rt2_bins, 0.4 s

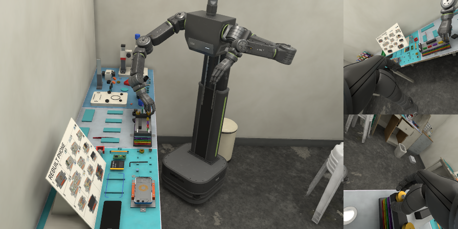R 534 -31 102, 1 0 -100, -10 99 0, 28, tips 14 20 105, 20 59 105, 6 63 106, -9 34 56, -18 32 50. L 386 323 387, 0 0 -100, -97 25 0, 81, tips 13 10 103, 18 -89 104, 3 -90 105, -11 -90 102, -24 -88 86. Base. Camera 1743 1115 1016, -68 -55 -48, -66 75 7

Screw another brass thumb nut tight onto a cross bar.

0 127 133 128 128 128 128 170 128 128 128 128 128 128 128 127 128 128 128 128 128 128 128 128 128 128 128 128 128 0 128 128 128 128 128 128 128 128 128 128 128 128 128 128 128 128 128 128
